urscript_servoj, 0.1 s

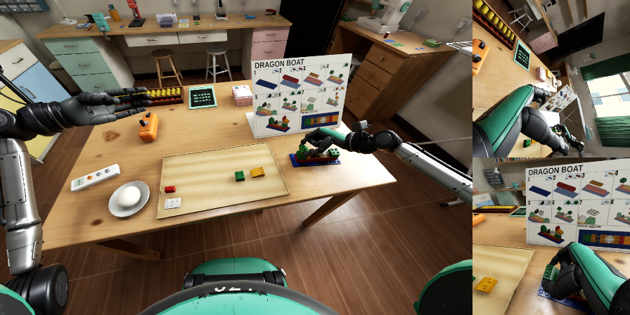R joints 16 66 -21 101 97 -38 12, 511 -268 71, -2 64 -77, 100 5 1, 15, tips 15 26 124, 15 67 125, 6 45 63, -10 43 56, -22 42 51. L joints 17 27 21 108 97 -76 60, 497 239 299, 0 -99 13, -93 5 37, 96, tips 15 12 123, 21 -106 124, 4 -106 125, -13 -107 122, -28 -104 102. Torso joints 229. Base. Head -2 44. Camera 142 -3 512, 61 -2 -79, -3 -100 0
servoj([0.2798, 1.1567, -0.3668, 1.7560, 1.6894, -0.6612, 0.2009]) # right
rq_move(215) # right
set_thumb([0.015, 0.026, 0.124]) # right
set_index([0.015, 0.067, 0.125]) # right
set_middle([0.006, 0.045, 0.063]) # right
set_ring([-0.010, 0.043, 0.056]) # right
set_little([-0.022, 0.042, 0.051]) # right
servoj([0.2997, 0.4733, 0.3736, 1.8770, 1.7001, -1.3280, 1.0422]) # left
rq_move(0) # left
set_thumb([0.015, 0.012, 0.123]) # left
set_index([0.021, -0.106, 0.124]) # left
set_middle([0.004, -0.106, 0.125]) # left
set_ring([-0.013, -0.107, 0.122]) # left
set_little([-0.028, -0.104, 0.102]) # left
set_torso([0.229])
set_base([0.000, 0.000, 0.0000])
set_head([-0.0329, 0.7743])

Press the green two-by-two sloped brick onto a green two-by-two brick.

servoj([0.2760, 1.1565, -0.3679, 1.7589, 1.6865, -0.6566, 0.2023]) # right
rq_move(254) # right
set_thumb([0.016, 0.042, 0.120]) # right
set_index([0.018, 0.051, 0.120]) # right
set_ring([-0.011, 0.043, 0.055]) # right
set_little([-0.021, 0.042, 0.051]) # right
